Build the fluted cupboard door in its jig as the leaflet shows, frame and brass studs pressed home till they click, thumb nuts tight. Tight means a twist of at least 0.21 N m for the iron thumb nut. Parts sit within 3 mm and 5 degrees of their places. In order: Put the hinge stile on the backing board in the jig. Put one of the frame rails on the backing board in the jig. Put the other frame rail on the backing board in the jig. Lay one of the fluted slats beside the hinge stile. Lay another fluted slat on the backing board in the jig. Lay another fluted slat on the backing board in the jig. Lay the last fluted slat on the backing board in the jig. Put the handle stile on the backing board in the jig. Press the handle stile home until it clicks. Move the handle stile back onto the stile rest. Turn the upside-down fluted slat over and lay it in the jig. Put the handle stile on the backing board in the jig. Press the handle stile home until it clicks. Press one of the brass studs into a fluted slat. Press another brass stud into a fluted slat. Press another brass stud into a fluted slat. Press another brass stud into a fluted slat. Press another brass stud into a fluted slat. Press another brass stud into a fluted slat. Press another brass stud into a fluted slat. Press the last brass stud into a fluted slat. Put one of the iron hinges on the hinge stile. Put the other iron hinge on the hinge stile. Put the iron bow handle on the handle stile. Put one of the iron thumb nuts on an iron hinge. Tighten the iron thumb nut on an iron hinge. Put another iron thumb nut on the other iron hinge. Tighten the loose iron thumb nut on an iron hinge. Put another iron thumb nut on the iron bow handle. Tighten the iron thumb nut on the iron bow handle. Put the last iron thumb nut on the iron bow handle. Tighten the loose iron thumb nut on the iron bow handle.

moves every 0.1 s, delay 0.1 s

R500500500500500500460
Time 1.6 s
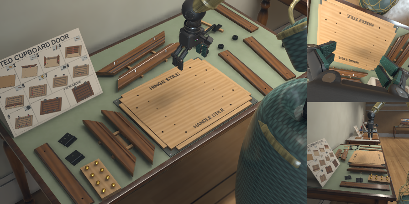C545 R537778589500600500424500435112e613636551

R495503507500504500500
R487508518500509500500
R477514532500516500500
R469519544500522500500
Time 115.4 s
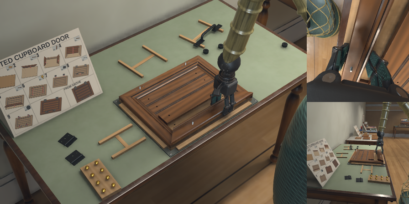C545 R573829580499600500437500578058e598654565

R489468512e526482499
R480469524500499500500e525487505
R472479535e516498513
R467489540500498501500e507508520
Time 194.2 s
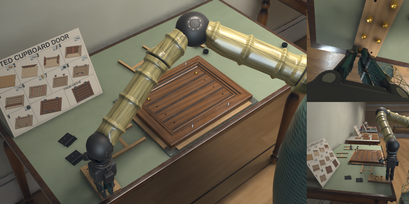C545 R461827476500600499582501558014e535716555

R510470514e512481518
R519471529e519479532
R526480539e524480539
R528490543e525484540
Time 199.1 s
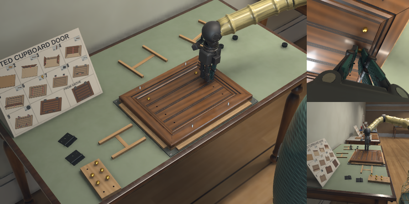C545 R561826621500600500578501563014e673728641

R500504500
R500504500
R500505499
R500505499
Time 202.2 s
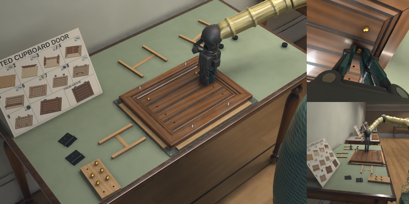C545 R561829621500600499578501563024e672729641

R487474482
R477477468
R470486459e456473498
R468493456e450476496
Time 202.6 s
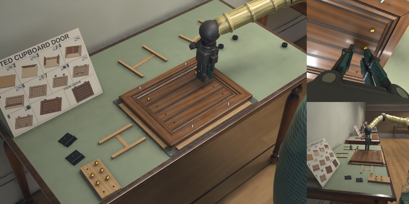C545 R554819612499600500578501562028e661720640

R469497456500501500500e449477494
R470499456e448479491
R469500456e447482489
R468500456e447485487
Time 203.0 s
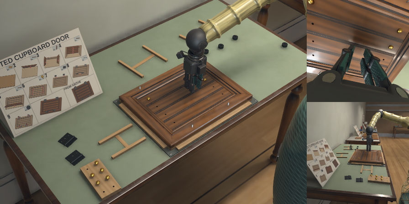C545 R540818593500600500579500562028e637710636

R468499455499501501500e448486485
R469500455e449489483
R468500456e449491481
R468500457e451492479
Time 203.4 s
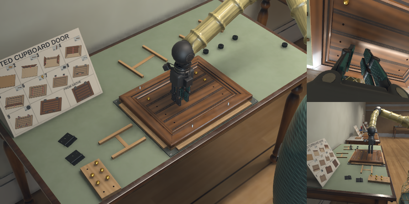C545 R526818574500600500579500561028e614704629

R469500457500501500500e452494477
R469499457e454496476
R468500456e454497474
R468500456499501501500e456498473
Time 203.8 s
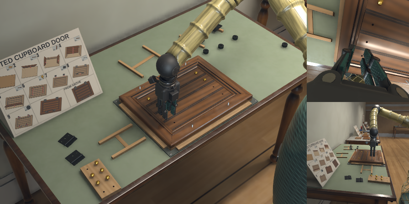C545 R512818555501600500580499560028e592702618

R468500456e458499471
R469500457e460501470
R469500457e462501469
R468500457e463503468
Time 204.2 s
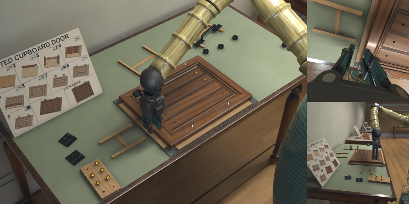C545 R498818536500600500580500560028e574702605

R468499456500501501500e464505467
R469500457e466506467
R470500457e467507465
R469500456e469507464
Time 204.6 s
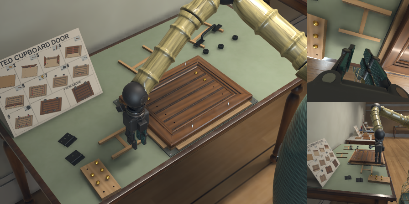C545 R484818518500600500581500559028e558704590

R469500457500501500500e470508462
R469500458e472509462
R472503461e476511466
R476505467e480511470
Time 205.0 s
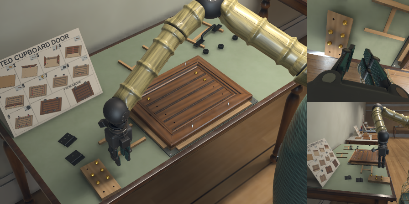C545 R470819499501600500581499558028e545709573

R483507477e486510479
R490509486
R496509494
R499507499500501501500
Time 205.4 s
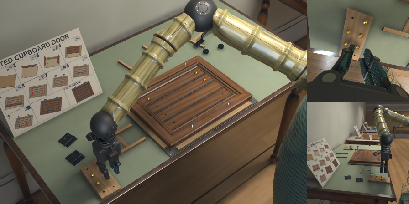C545 R464822490501600500581500558028e540713566

R500505501
R500503500
R500502500
hold
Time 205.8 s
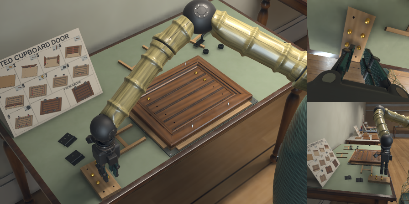C545 R463824490500600500582500557028e540713566

hold
hold
R501509500
R501519500
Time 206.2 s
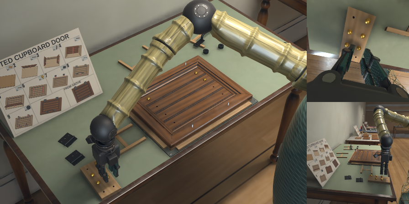C545 R464825490500600500582500557028e540714566

R500519499
R500512500e498510502
R500505500e500506503
Re500502501
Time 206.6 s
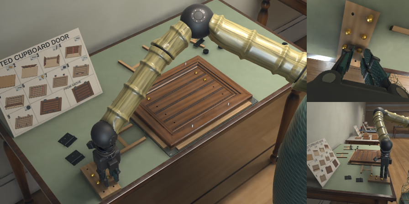C545 R464832490500600500582500557028e539718565

hold
R500500499499500500479
hold
hold
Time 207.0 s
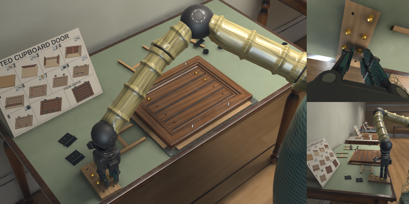C545 R464832490500600499582501557014e539718566

hold
R500499500
R500495500
R500490500
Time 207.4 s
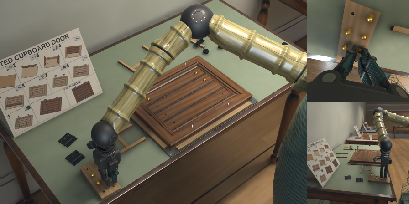C545 R464831490500600499582501557014e539718566

R501482500
R502475502
R507470514501499500500
R513471527e520481526
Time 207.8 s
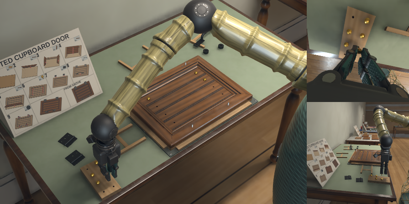C545 R465821492500600500581501558014e542711568

R518479539e525485536
R522490545499499499500e526490538
R522496547e528492539
R523499546500499499500e528496537
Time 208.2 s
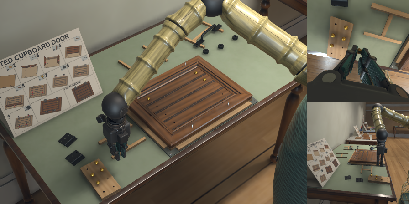C545 R474815510499600499581501559014e554705585

R523500547e529497536
R522500547501499500500e530497534
R522500546e531498533
R523500546e532499532
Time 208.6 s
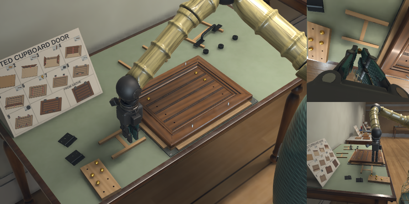C545 R484815531499600499580501560014e567704600

R523499547500499499500e534499531
R523500547e535500530
R523500546500499499500e535502528
R522500546501499500500e536503527
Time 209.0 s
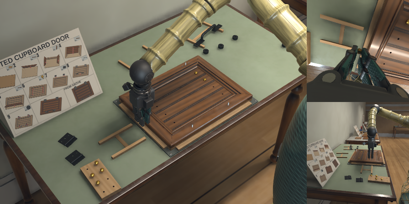C545 R494815552500600499579501561014e583704613

R523501547501499500500e538503526
R522501546e537504524
R521503542500499499500e533506520
R518506535e527506516
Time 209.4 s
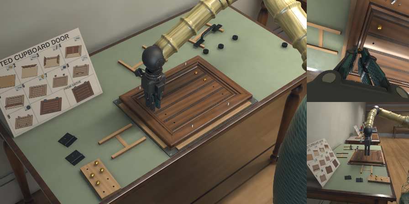C545 R504816571499600499578501562014e600707624

R512509525e518506511
R507510514501499500500e508506506
R503509506
R500506501
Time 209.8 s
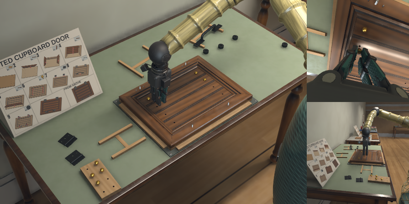C545 R508820579500600499578501563014e605709627

R500504499
R500503499
R500502500
R500502500
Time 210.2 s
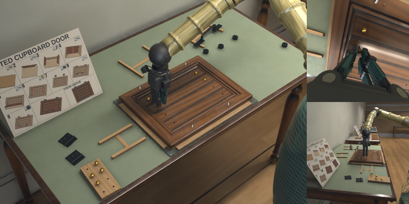C545 R508822579500600500578501563014e604710627

hold
hold
R500499499
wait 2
R500502500
R500504500
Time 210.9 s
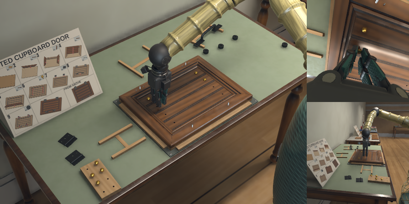C545 R508822579500600499578501563014e604710627

R500505499
R500505499
R500504500
R500504500
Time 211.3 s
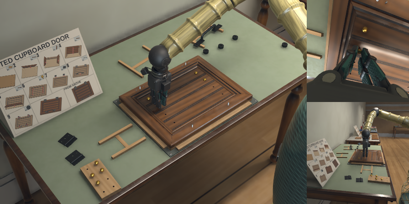C545 R508824579500600499578501563014e603711627

R500505500
R500505500
R499505499
R500505499
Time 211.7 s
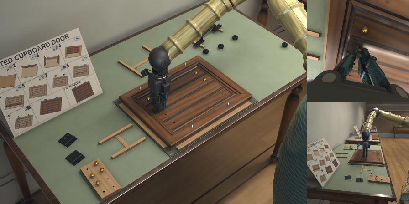C545 R508827579500600499578501563014e602712627

R500505500
R500505500
R500505499
R500506499
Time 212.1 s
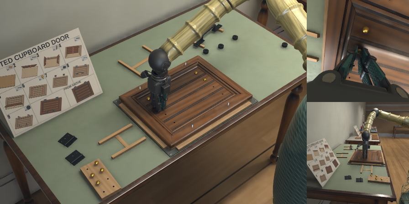C545 R508829579499600499578501563014e601712627

R500505500e499505501
R500504500e500506502
R500506500
R500508500
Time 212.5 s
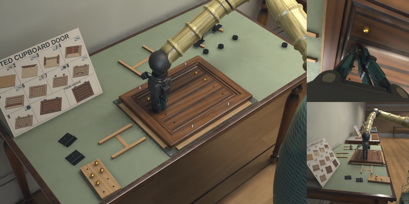C545 R508830579499600500578501563014e601713627

R499500500500500500500
hold
hold
hold
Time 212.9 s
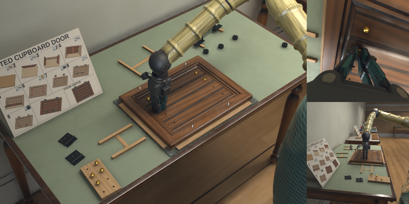C545 R508830579499600500578501563014e601713627

R499500500
hold
R500500500
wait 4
R500500500500500500510
hold
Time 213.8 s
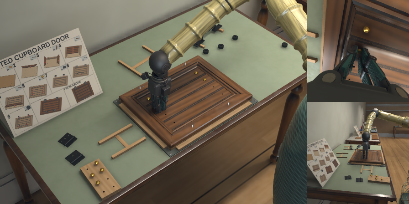C545 R508830579499600500578501563014e601713627

hold
hold
R499494499
R499482498
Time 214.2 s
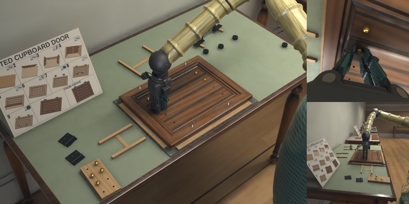C545 R508830579499600500578501563024e602713627

R494474489500500500504
R485475473500501500500e484488488
R477482460500501499500e470490481
R474490452500501499500e462493476
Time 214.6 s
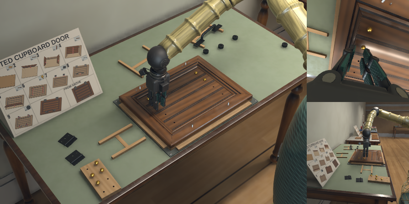C545 R504820571499600500578501562024e595707622

R474496451e460495473
R474498451500501500500e460497472
R474500452e461500471
R474501451499501501500e462501469
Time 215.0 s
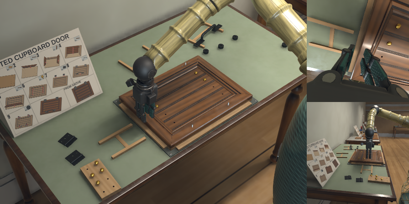C545 R492818550500600500579500561028e577706610

R475500451e465499468
R474499451500501501500e466500467
R474500451500501500500e466504466
R474500452500501500500e467505464
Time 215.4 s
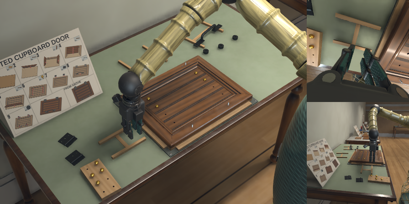C545 R480818529500600500580500560028e561707595

R474499452e470505464
R475500452500501501500e471507463
R474500451e472507461
R474500452500501501500e473508460
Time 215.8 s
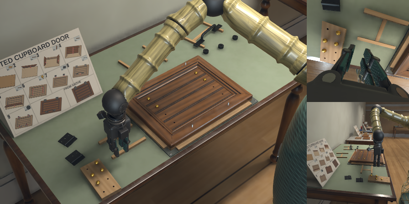C545 R469818508500600500581500559028e548709578

R475502453e475511461
R478503457499501501500
R482505466
R488508478
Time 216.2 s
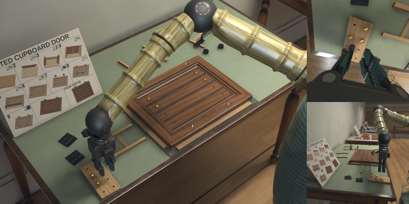C545 R458819488500600499582500558028e538714562

R494509488
R498508496
R499506500
R500504500500500500500
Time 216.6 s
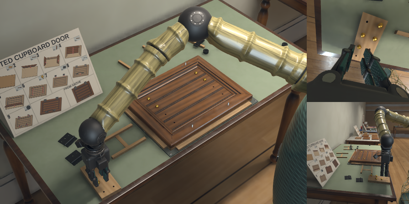C545 R455823484500600499582501558028e536716559

R500503500
hold
hold
hold
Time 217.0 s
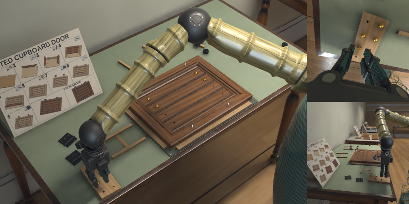C545 R455824484500600499582501558028e536717558

hold
hold
hold
R500500501
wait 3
R501510499
